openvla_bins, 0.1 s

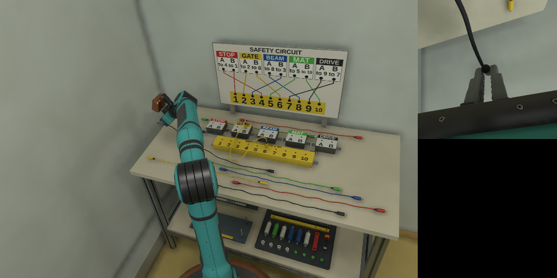R -226 -80 1599, -56 35 75, -45 63 -63, 12. Base. Camera 1150, -14 -74 -66

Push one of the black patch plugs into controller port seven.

143 125 120 123 152 138 0 128 128 128
